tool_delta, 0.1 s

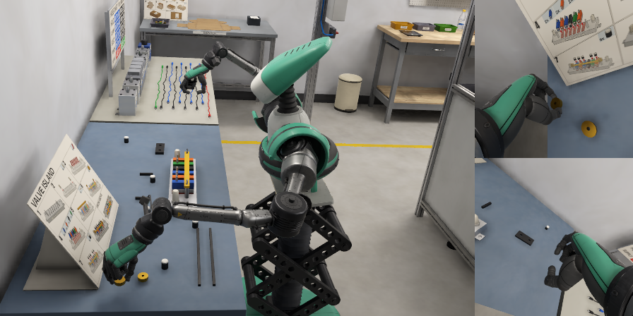R -144 673 1978, 0 100 -2, -100 0 -9, 16, tips 17 25 106, 17 68 108, 7 44 74, -10 40 66, -21 39 59. L -246 844 988, -1 100 -1, 92 1 39, 11, tips 15 -30 124, 16 -66 125, 7 -45 63, -10 -41 57, -22 -42 52. Base. Camera 897, 3 44 90, 100 -7 0

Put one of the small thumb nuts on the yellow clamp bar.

R500500500500500500501t500500500m500500500r500500499l500500500 L540531489499500519489t501486496i501514496m500500500r500498499l501501500 B500500500
